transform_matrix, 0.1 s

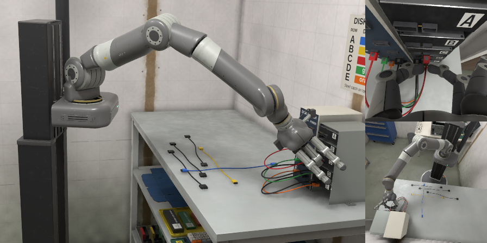R 856 -266 127, 64 20 -74, 30 -95 0, 5, tips 0 -15 157, 30 124 157, 0 13 160, -30 117 163. Base. Camera 432 -1663 613, 0 97 -26, 100 2 5
matrix: 0.709 0.298 0.639 0.856 0.219 -0.955 0.202 -0.266 0.671 -0.003 -0.742 0.127; gripper: 0.005; thumb: 0.000 -0.015 0.157; index: 0.030 0.124 0.157; middle: 0.000 0.013 0.160; ring: -0.030 0.117 0.163
base: 0.000 0.000 0.000

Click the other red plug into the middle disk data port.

matrix: 0.708 0.298 0.640 0.860 0.219 -0.955 0.202 -0.264 0.671 -0.003 -0.741 0.127; gripper: 0.006; thumb: 0.000 -0.015 0.158; index: 0.030 0.125 0.156; middle: 0.000 0.014 0.160; ring: -0.030 0.121 0.160
